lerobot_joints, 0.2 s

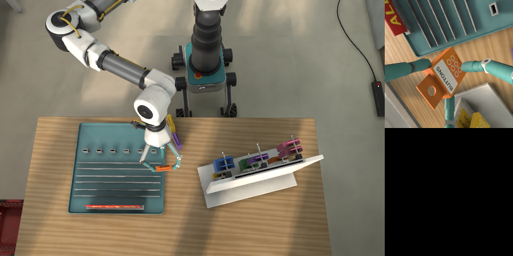R joints 106 52 -96 109 75 -77 -61, 703 -247 150, 40 0 -92, -46 86 -21, 54, tips 0 -36 199, 24 14 198, -31 20 200. Torso joints 269. Base. Camera 890 -165 1139, -30 3 -95, 10 100 0
{"j1.pos": 105.5, "j2.pos": 52.2, "j3.pos": -95.8, "j4.pos": 109.4, "j5.pos": 75.4, "j6.pos": -77.4, "j7.pos": -61.3, "grip.pos": 31, "thumb_x.pos": 0.0, "thumb_y.pos": -36.3, "thumb_z.pos": 199.3, "index_x.pos": 23.7, "index_y.pos": 13.6, "index_z.pos": 197.9, "middle_x.pos": -30.8, "middle_y.pos": 19.5, "middle_z.pos": 199.6, "t1.pos": 269.2, "forward.pos": 0.0, "left.pos": 0.0, "turn_left.pos": 0.0}

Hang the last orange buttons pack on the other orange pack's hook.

{"j1.pos": 105.7, "j2.pos": 45.7, "j3.pos": -94.5, "j4.pos": 112.0, "j5.pos": 76.0, "j6.pos": -80.2, "j7.pos": -54.8, "grip.pos": 22, "thumb_x.pos": 0.0, "thumb_y.pos": -29.9, "thumb_z.pos": 198.4, "index_x.pos": 23.9, "index_y.pos": 14.2, "index_z.pos": 197.9, "middle_x.pos": -24.2, "middle_y.pos": 10.9, "middle_z.pos": 198.0, "t1.pos": 269.2, "forward.pos": 0.1, "left.pos": -0.1, "turn_left.pos": 0.0}
